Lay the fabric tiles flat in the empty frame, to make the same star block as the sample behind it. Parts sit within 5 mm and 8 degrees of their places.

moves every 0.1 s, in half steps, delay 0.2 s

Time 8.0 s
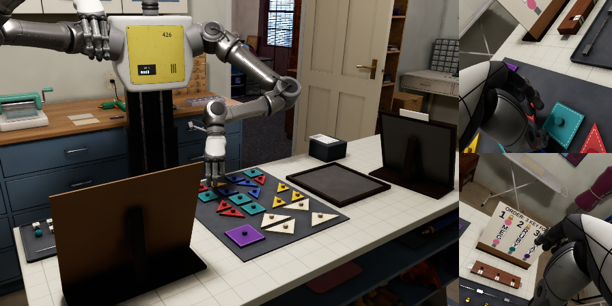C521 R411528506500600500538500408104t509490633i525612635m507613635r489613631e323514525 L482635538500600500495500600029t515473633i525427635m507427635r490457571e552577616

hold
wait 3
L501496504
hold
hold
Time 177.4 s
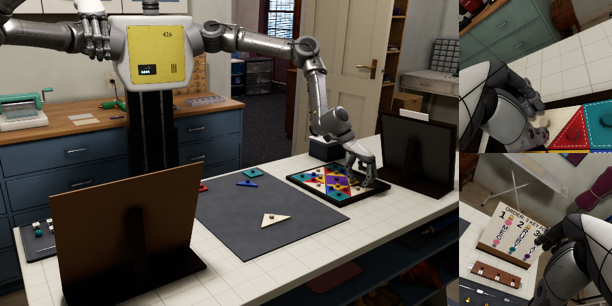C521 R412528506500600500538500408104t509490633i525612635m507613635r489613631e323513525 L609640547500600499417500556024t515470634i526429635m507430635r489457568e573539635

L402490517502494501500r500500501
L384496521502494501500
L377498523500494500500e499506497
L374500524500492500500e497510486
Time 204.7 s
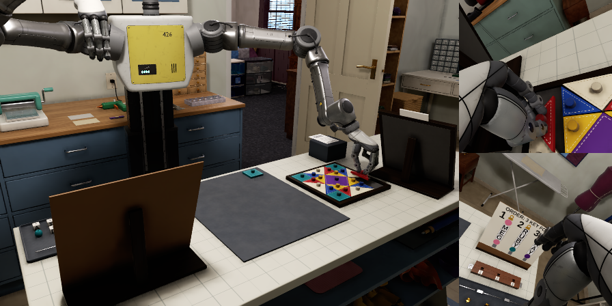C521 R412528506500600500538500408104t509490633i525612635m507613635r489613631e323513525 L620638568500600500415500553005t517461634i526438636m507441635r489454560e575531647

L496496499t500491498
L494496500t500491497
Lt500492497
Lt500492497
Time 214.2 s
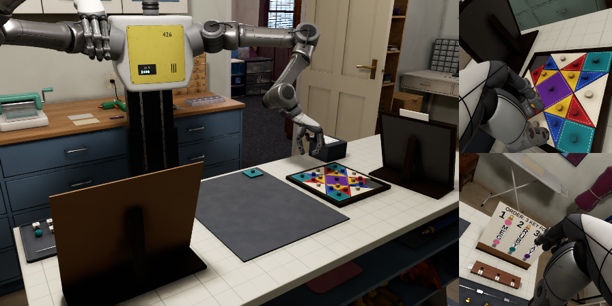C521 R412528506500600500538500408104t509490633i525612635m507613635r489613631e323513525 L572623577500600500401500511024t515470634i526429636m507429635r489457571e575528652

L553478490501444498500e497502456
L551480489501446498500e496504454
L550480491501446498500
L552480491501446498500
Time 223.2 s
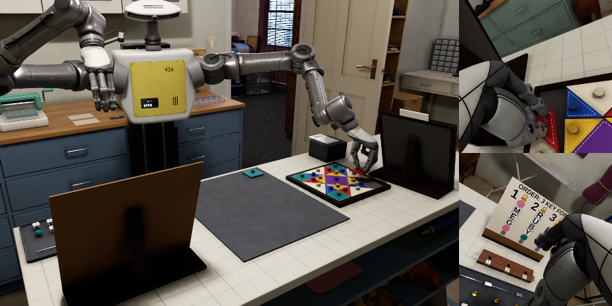C521 R412560506500600500538500408104t509490633i525612635m507613635r489613631e323546525 L619636568500600501414499551005t516463634i527441637m507441635r489454560e575549660

L500508500497510501500
Lt501491498m499502499
L499498502t501493498r500500501
Lm500501499r500501502
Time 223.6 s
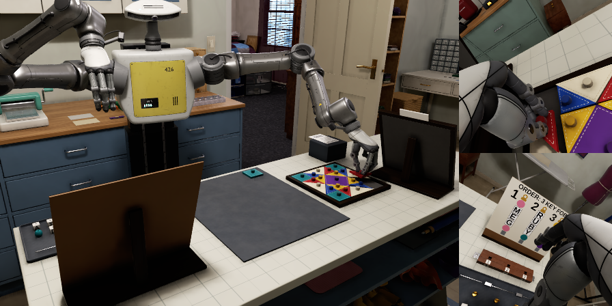C521 R412560506500600500538500408104t509490633i525612635m507613635r489613631e323546525 L619638568500600500425500566005t516463634i527441637m507441635r489454560e574549662

L497498501500498500500
L499500497500496500500i498506498
L499504496500494500500
L499510497
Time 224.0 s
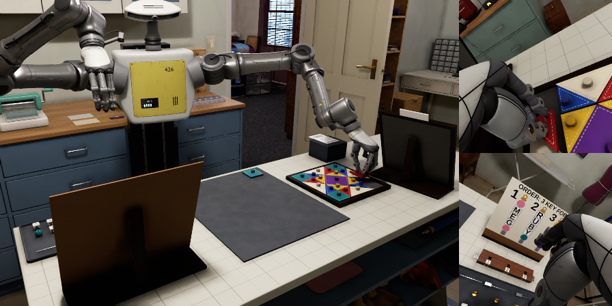C521 R412560506500600500538500408104t509490633i525612635m507613635r489613631e323546525 L620638568500600500424500565006t516463634i527441636m507441635r489454562e574549662

L498514499t502491498e502504484
L498516499e502506484
L497514501e502512490
L495510507i498507497m500502499
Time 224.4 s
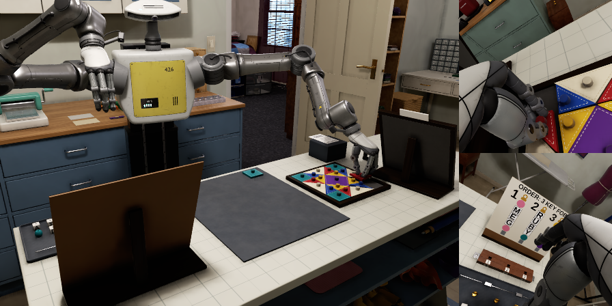C521 R412560506500600500538500408104t509490633i525612635m507613635r489613631e323546525 L620641567500600500423500563006t516463634i526441637m507441635r489455562e575550660

L495504509
L495504507i498508497
L494502504500498500500r500499499
L496500501
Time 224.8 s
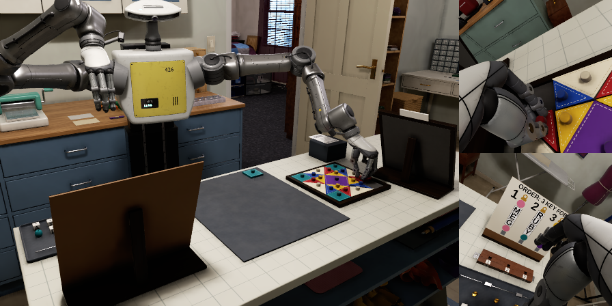C521 R412560506500600500538500408104t509490633i525612635m507613635r489613631e323546525 L620644568500600500423500563006t516463635i526441636m507441635r489455562e575552660

L497500501
L497500501
Lt502490497
Lt501492498i499506498
L497498501t500497499i500502499m500501500
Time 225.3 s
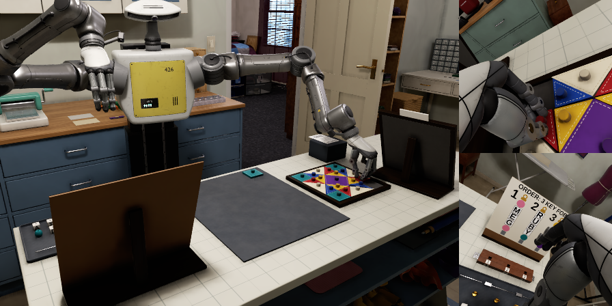C521 R412560506500600500538500408104t509490633i525612635m507613635r489613631e323546525 L619644569500600500422500563006t516463635i527441636m507441635r489454561e575552660

Lt500501500i500499500m500499500
hold
Lt500501500i499499500m500499500
Lt500501500i500499500m500498500
L497496501t500503500i500497500m500496500
L497494501t499505500i500491500m500491500r500501503
L497488501t499506499i499488499m500490500r500501505
L497478501t499503499i499492499m500493500r500501506
L498472499r500501506
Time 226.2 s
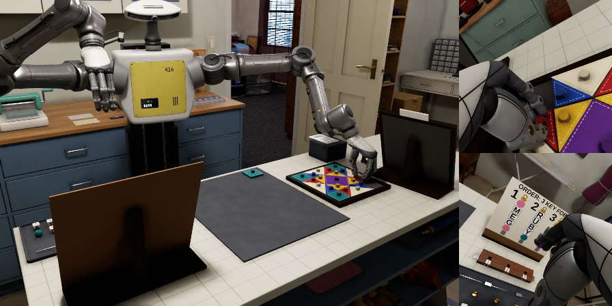C521 R412560506500600500538500408104t509490633i525612635m507613635r489613631e323546525 L619644568500600500422500563015t516467635i526436636m507436635r489454562e575552660

L498474495501496498500t500499500i500501500r500502505
L494482487500490500500
L489488472500482500500
L487492461500474500500
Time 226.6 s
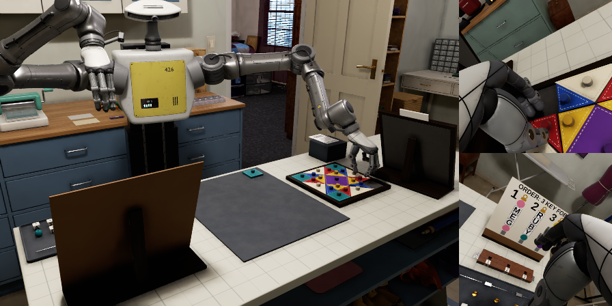C521 R412560506500600500538500408104t509490633i525612635m507613635r489613631e323546525 L619639568500600500421500562025t515470634i525428635m507429635r489456570e575550661

L485500458500472500500
L486506463501474498500
L491506473501480498500
L494504483500488500500
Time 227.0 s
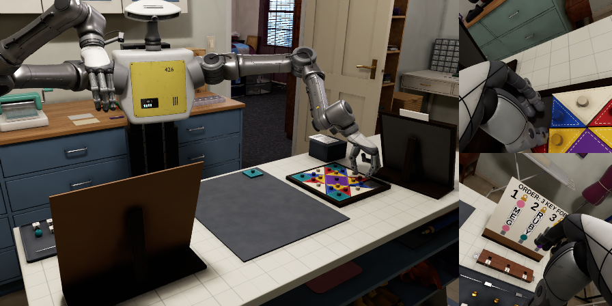C521 R412560506500600500538500408104t509490633i525612635m507613635r489613631e323546525 L617639560499600500412499547024t515469634i526430635m507429635r489457571e575552654

hold
hold
L497498501501500498500
L497498501
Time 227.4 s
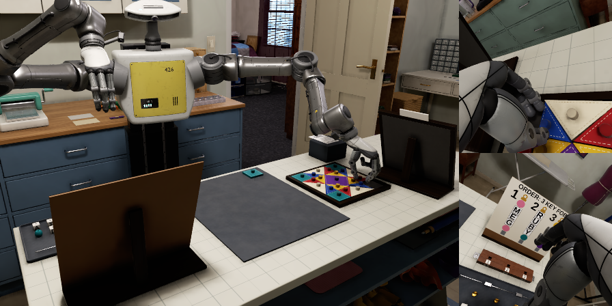C521 R412560506500600500538500408104t509490633i525612635m507613635r489613631e323546525 L616640556499600500408499538024t515469634i526430635m507429635r489457571e575555648

hold
hold
hold
L499498502
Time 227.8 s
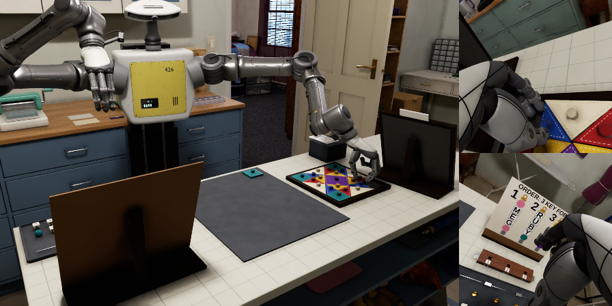C521 R412560506500600500538500408104t509490633i525612635m507613635r489613631e323546525 L616640556500600500408500538024t515469634i526430635m507429635r489457571e575555648

hold
L500498500
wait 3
L496508501t500497500i500503500m500503500
L496520501t501495500i500505500m500504500
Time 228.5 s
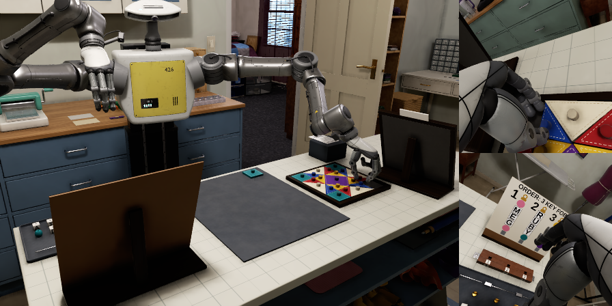C521 R412560506500600500538500408104t509490633i525612635m507613635r489613631e323546525 L616640556500600500408500538024t515469634i526430635m507429635r489457571e575555648

L497518501m500504500
L497510501t501496500i500505500m500505500
Lt501496500i500505500m500504500
L497500501i500505500m500505500
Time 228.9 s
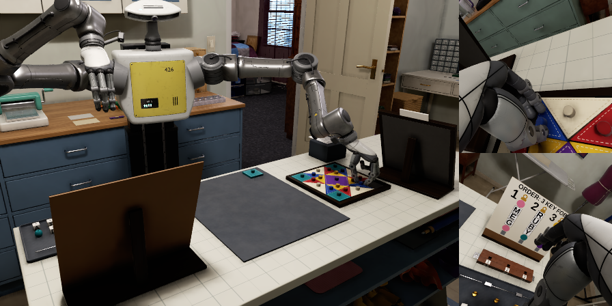C521 R412560506500600500538500408104t509490633i525612635m507613635r489613631e323546525 L616643556500600500408500538016t516465634i526434635m507432635r489457571e575557647

Lt501496500i500505500m500505500
Lt500501500i500505500m499500500
Lm500499500
Lt500495499i499502499m500503499
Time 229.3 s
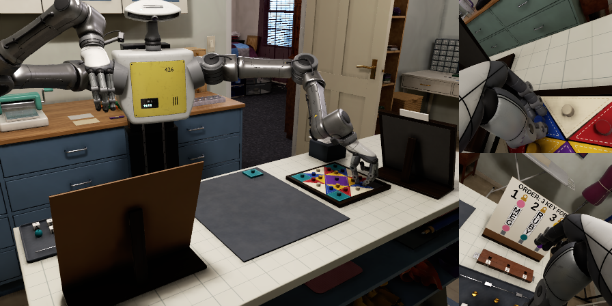C521 R412560506500600500538500408104t509490633i525612635m507613635r489613631e323546525 L616644556500600500408500538008t516463634i526439636m507437636r489457571e575558647

Lt501492498m500504499r500499497
Lt500495499m500503499r500500497
Lt500495499i500502499m500503499r500500497
Lt500495499i499503499m500504499r500500497
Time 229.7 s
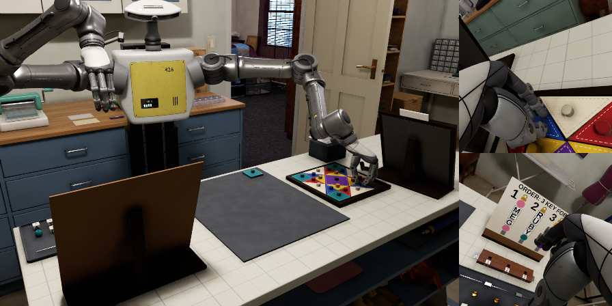C521 R412560506500600500538500408104t509490633i525612635m507613635r489613631e323546525 L616644556500600500408500538007t516462634i525441635m507437636r489457570e575558647

hold
Lt500494498i499503499r500499497
Lt500496498i500502499m500503498
Lt500499500i500501500m500501500r500500501
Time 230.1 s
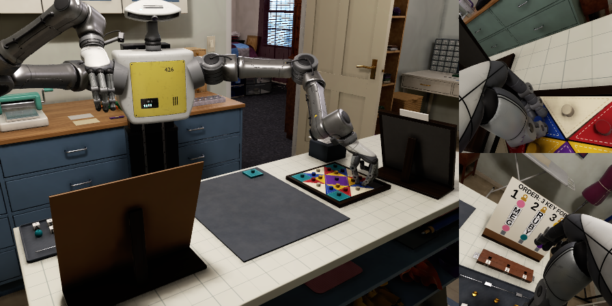C521 R412560506500600500538500408104t509490633i525612635m507613635r489613631e323546525 L616644556500600500408500538006t516462635i525441635m507437636r489456566e575558647

L497496501t500500501i500499500m500499500
Lt500501500
Li500498500m500499500
Lt500501500m500499500
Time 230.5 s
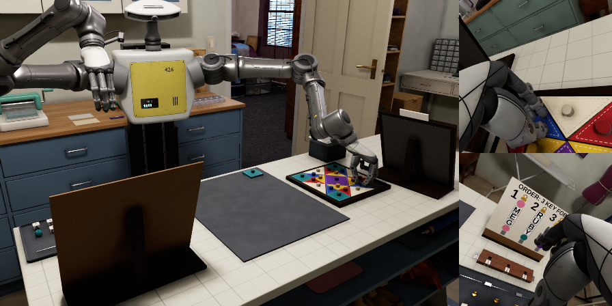C521 R412560506500600500538500408104t509490633i525612635m507613635r489613631e323546525 L616644556500600500408500538008t516463635i525441635m507437636r489456566e575558647

Lt500503500i500497500m500496500
L499494502t499506500i500492500m500494500r500500502
L499488502i500491500m500494499r500501503
L497478501r500501504
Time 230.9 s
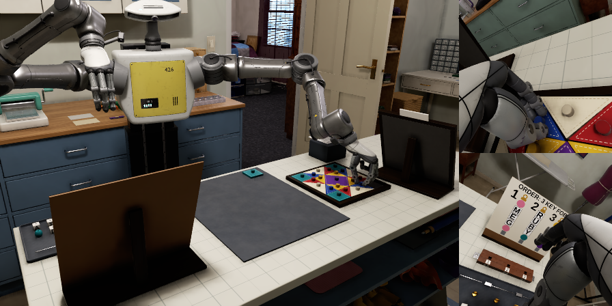C521 R412560506500600500538500408104t509490633i525612635m507613635r489613631e323546525 L616644556500600500408500538011t516465635i525438635m507435636r489456566e575558647

L495470502r500500503e499480502
L483472506500506500500
L468476512500514500500
L446482519500526500500
